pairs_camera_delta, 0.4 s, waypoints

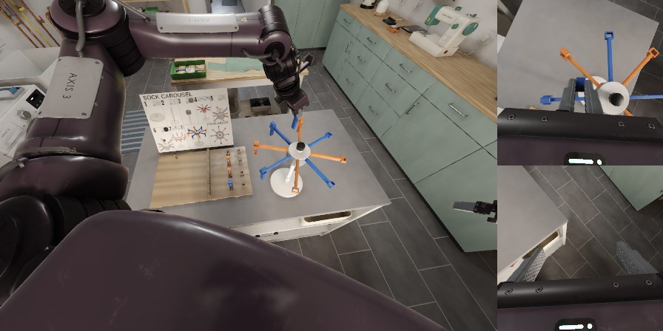R 571 117 382, 40 12 91, 86 29 -42, 110. L 166 -183 573, 44 28 85, 44 76 -48, 13. Base. Head 22 57. Camera 1610, 0 -54 -84

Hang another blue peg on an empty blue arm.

R: position x=-1 y=+0 z=-1 rotation rx=+0.1 ry=+0.0 rz=+0.0 | L: position x=+154 y=+13 z=+17 rotation rx=+0.3 ry=-2.7 rz=-5.4 grip=-13 | base forward=+0 left=+0 turn_left=+0.0 | head pan=+0.2 tilt=+0.0
